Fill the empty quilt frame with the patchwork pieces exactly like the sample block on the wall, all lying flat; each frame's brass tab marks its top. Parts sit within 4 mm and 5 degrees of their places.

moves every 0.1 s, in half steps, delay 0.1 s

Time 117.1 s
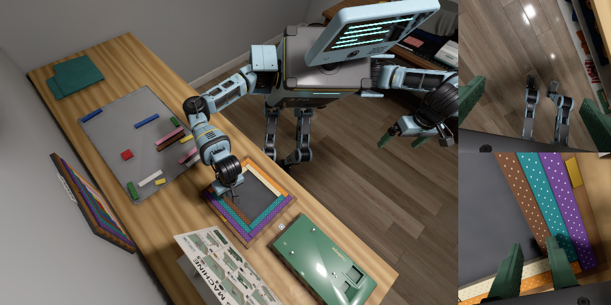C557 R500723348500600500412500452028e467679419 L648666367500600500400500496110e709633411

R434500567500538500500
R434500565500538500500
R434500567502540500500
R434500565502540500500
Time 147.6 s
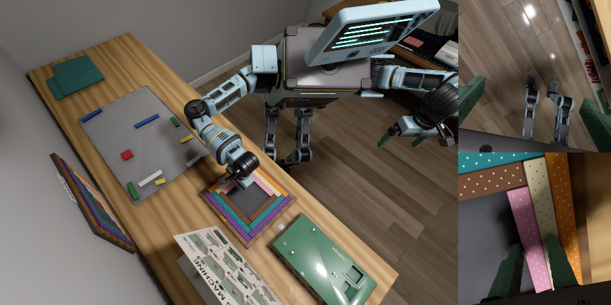C557 R512730361488598512432483571028e472683414 L648666367500600500400500496110e709633411

R475474516485500483500
R450480535489502489500
R431484549493502492500
R420490558498502496500
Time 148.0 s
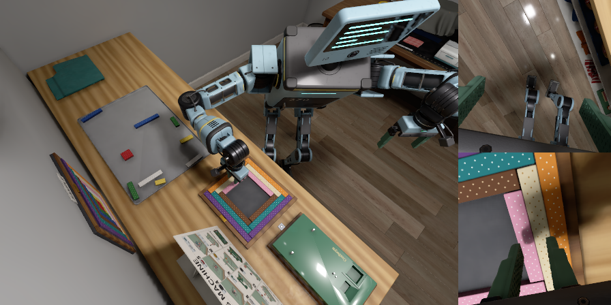C557 R507725364499600501431499572028e464681425 L648666367500600500400500496110e709633411

R414494562
R412498566
R410498566500502500500
R410500568
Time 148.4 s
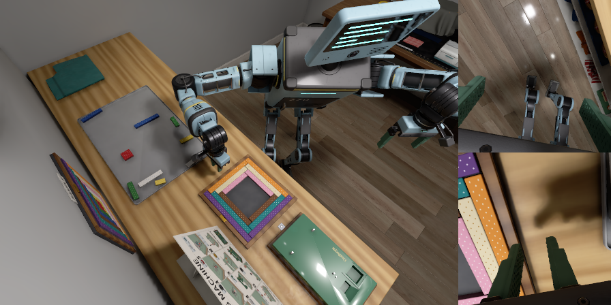C557 R487723379501600500432501573028e455673451 L648666367500600500400500496110e709633411

R412500566500502502500
R412500566e496472590
R410500566
R412500564500502500500
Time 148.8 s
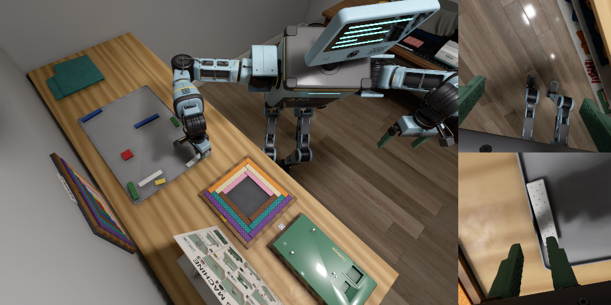C557 R471723392501600500432501574028e454668466 L648666367500600500400500496110e709633411

R410502566
R412500566500502500500
R412498568
R412500566502502502500e513492547
